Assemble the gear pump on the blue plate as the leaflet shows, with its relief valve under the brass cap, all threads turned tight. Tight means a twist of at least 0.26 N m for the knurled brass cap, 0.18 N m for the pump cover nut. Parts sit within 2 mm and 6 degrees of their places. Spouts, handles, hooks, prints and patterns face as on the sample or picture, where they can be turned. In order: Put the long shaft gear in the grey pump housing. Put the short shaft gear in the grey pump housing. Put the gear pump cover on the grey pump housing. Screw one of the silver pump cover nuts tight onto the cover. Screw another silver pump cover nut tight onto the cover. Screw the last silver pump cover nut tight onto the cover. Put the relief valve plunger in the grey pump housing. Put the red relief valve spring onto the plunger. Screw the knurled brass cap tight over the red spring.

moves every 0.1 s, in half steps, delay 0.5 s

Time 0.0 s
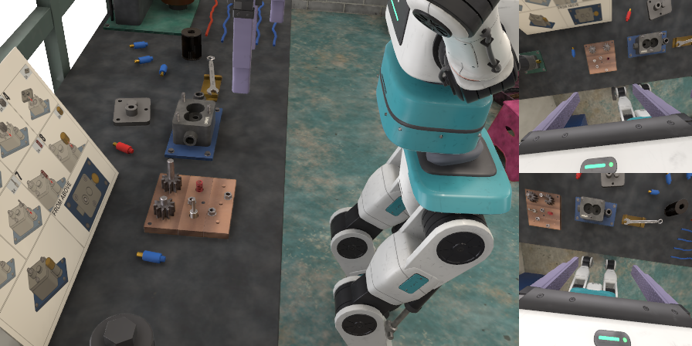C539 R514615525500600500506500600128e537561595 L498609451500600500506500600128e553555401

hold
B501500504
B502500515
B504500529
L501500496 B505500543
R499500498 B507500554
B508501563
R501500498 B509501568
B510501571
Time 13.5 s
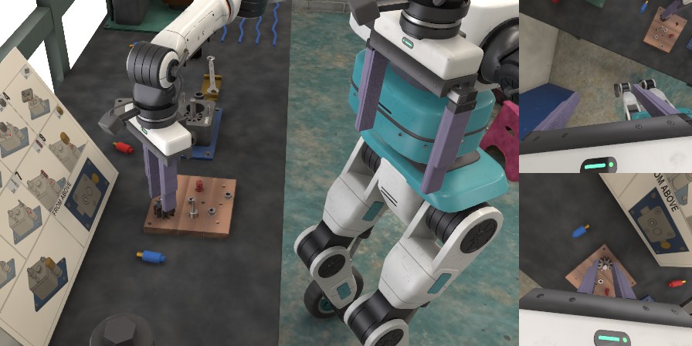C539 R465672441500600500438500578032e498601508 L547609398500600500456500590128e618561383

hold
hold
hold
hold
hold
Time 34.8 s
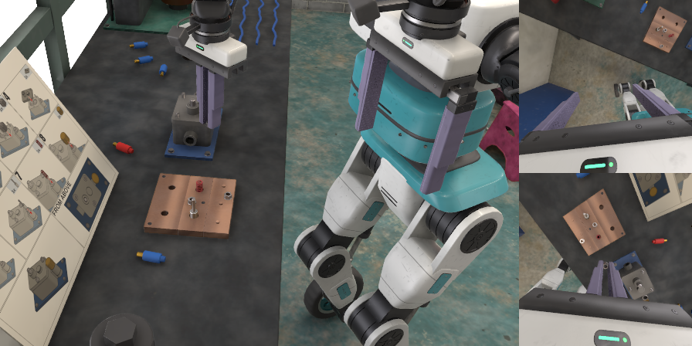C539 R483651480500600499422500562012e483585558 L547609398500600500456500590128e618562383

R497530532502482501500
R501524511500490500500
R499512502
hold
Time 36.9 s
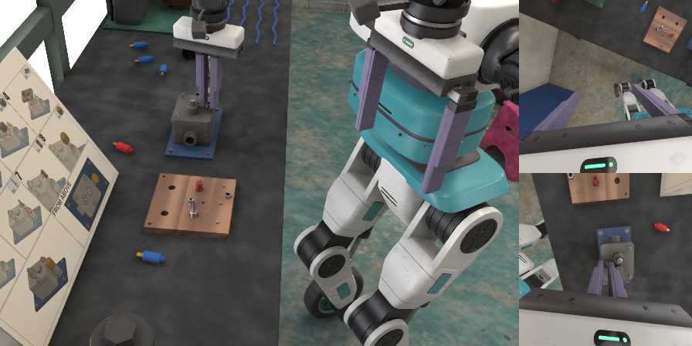C539 R481662507500600500404500529012e486593582 L547609398500600500456500590128e618562383

R500504500500610500500
R500504500500610500500e501494502
R501504498500610500500
R501504498500612500500
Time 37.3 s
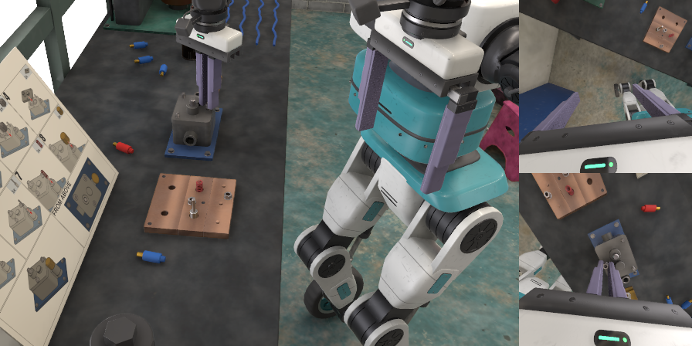C539 R481662507500600500434500575012e486592582 L547609398500600500456500590128e618561383

R501504498500612500500e501492502
R501504498500610500500
R501504498500610500500
R501504498500610500500e502490501
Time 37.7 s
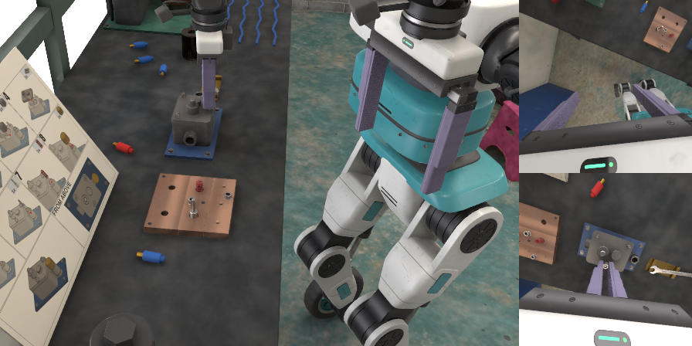C539 R481662507500600500511500599012e487591582 L547609398500600500456500590128e618562383

R501504498499610502500
R501504498499610502500
R501504498498610499500
R501502498498610499500e502490499
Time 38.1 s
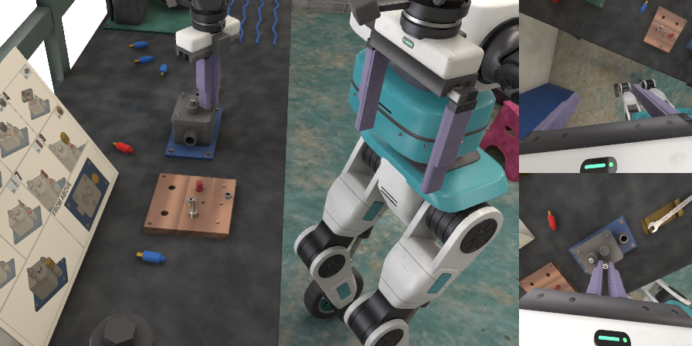C539 R481662507500600500581500558012e487590581 L547609398500600500456500590128e618561383

R501502498500612500500
R501502498500612500500
R501502498500610500500
R501502498500608500500e502488501
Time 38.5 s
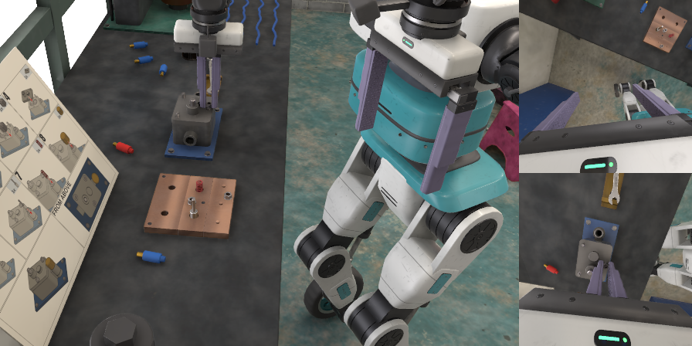C539 R481663507500600500598500479012e487588581 L547609398500600500456500590128e618562383

R501502498500608500500
R501502498500602500500
R501502498500564500500
hold
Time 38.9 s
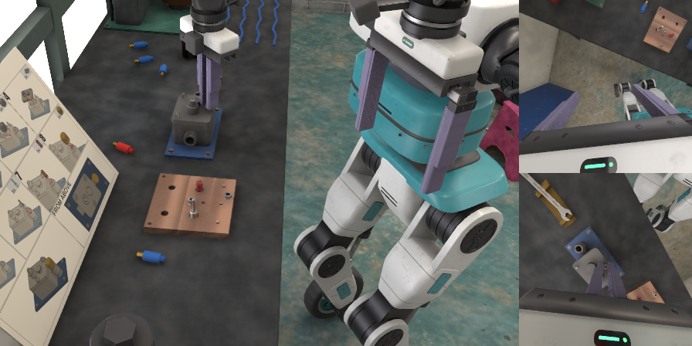C539 R481663507500600500549500413012e487586581 L547609398500600500456500590128e618562383

hold
hold
R500502500500500500510
R500502500500500500507
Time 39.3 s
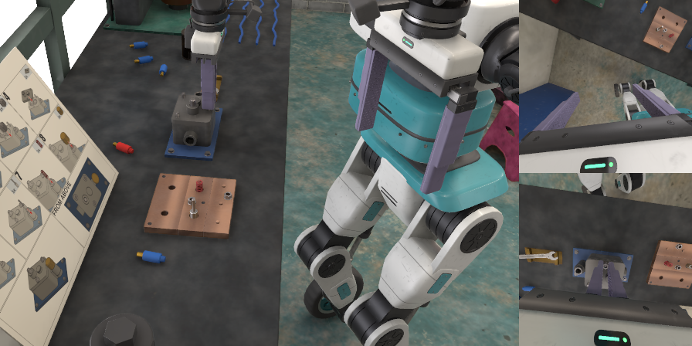C539 R481663507500600500483500401012e488584581 L547609398500600500456500590128e618561383

hold
hold
R500494500500474500500
R500484500500430500500e502496501
R498482499500400500500e501496502
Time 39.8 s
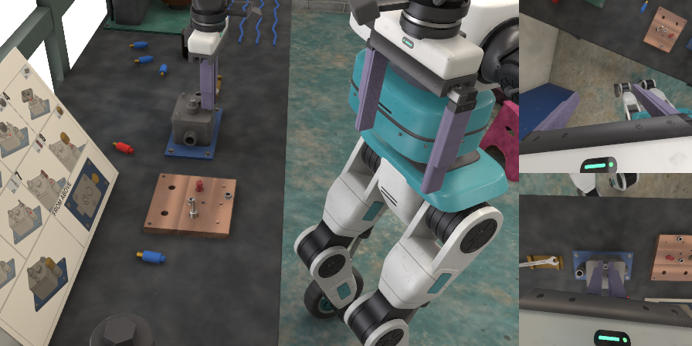C539 R481663507500600500481500402021e488584581 L547609398500600500456500590128e618561383

R500490500500392500500e499504502
R500498500500390500500e498510501
R500500500500390500500
R500500500500392500500
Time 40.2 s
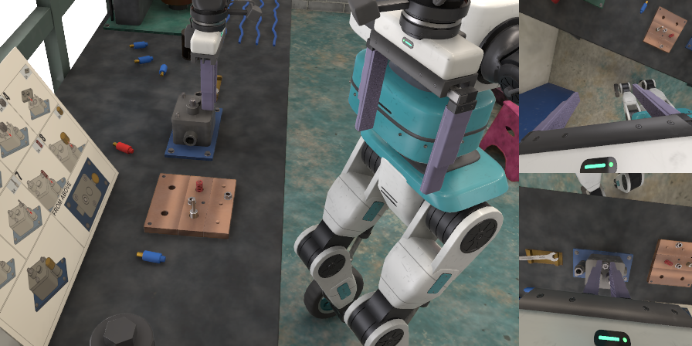C539 R481661507500600500506500400019e488584581 L547609398500600500456500590128e618562383

R500502500500392500500e499506502
R500500500500390500500
R500500500500390500500
R500500500500390500500
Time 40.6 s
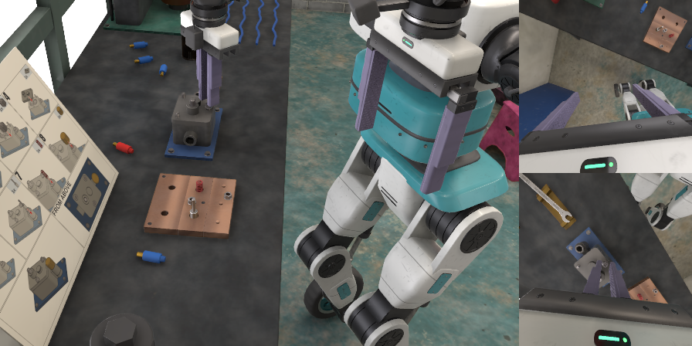C539 R481660507500600500578500438019e487586581 L547609398500600500456500590128e618561383

R500500500500390500500e499504502
R500500500500392500500
R500500500500392500500
R500500500500390500500
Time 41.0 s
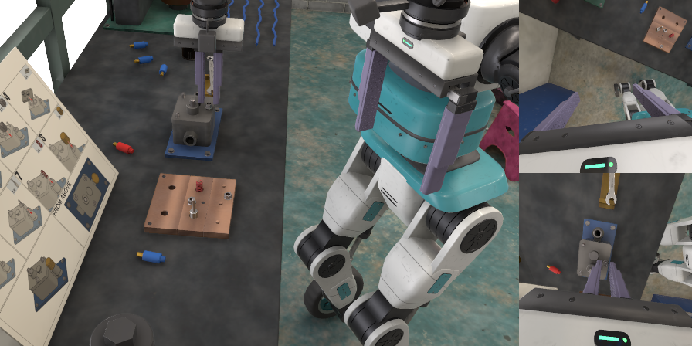C539 R481660507500600500599500516019e487588582 L547609398500600500456500590128e618562383

R500500500502390501500e499504498
R500500500502392501500
R500500500500392500500
R500500500500390500500e499504502
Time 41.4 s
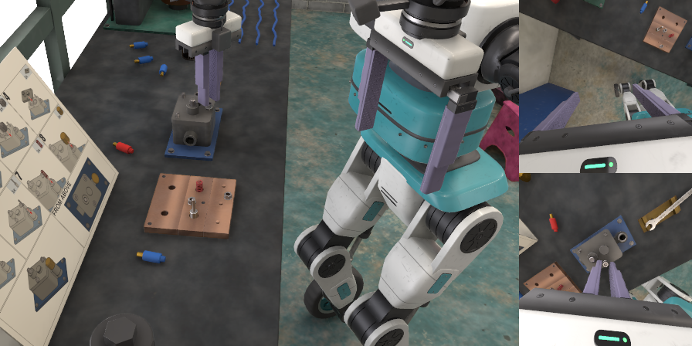C539 R481660507500600500554500584019e487590582 L547609398500600500456500590128e618561383

R500500500500390500500
R500508500500416500500
R500520500502460501500
R500520500502490501481
